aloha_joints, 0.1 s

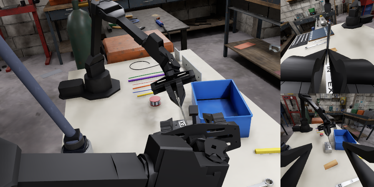R joints 12 -19 133 82 66 66, 315 -228 253, 13 95 -28, 99 -11 7, 66. L joints 44 19 105 95 43 46, 350 0 149, -1 -93 -37, -96 11 -26, 4. Camera 197 -656 584, 5 87 -50, 99 -12 -11
[0.766, 0.338, 1.828, 1.654, 0.744, 0.809, 0.06, 0.208, -0.328, 2.317, 1.434, 1.154, 1.161, 1.00]

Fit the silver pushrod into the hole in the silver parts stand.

[0.801, 0.315, 1.861, 1.694, 0.653, 0.916, 0.00, 0.208, -0.328, 2.317, 1.434, 1.154, 1.161, 1.00]
